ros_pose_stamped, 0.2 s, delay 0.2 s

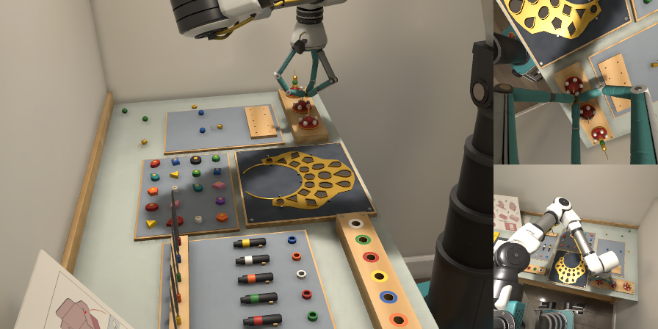R -342 -278 80, 0 -1 -100, -91 -41 0, 8, tips 0 -9 166, 10 5 167, -10 6 167. Base. Camera 787 -717 658, -83 21 -53, 27 96 -4
pose: {position: {x: -0.3421, y: -0.2780, z: 0.0797}, orientation: {x: 0.841, y: -0.542, z: 0.002, w: 0.004}}
gripper: {position: 0.0083}
thumb: {thumb_x: 0.0000, thumb_y: -0.0093, thumb_z: 0.1659}
index: {index_x: 0.0096, index_y: 0.0053, index_z: 0.1667}
middle: {middle_x: -0.0099, middle_y: 0.0058, middle_z: 0.1667}
base: {forward: 0.0000, left: 0.0000, turn_left: 0.000}

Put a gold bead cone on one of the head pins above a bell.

pose: {position: {x: -0.3408, y: -0.2693, z: 0.0715}, orientation: {x: 0.841, y: -0.542, z: 0.002, w: 0.002}}
gripper: {position: 0.0000}
thumb: {thumb_x: 0.0000, thumb_y: -0.0008, thumb_z: 0.1614}
index: {index_x: -0.0044, index_y: -0.0017, index_z: 0.1586}
middle: {middle_x: 0.0051, middle_y: -0.0012, middle_z: 0.1569}
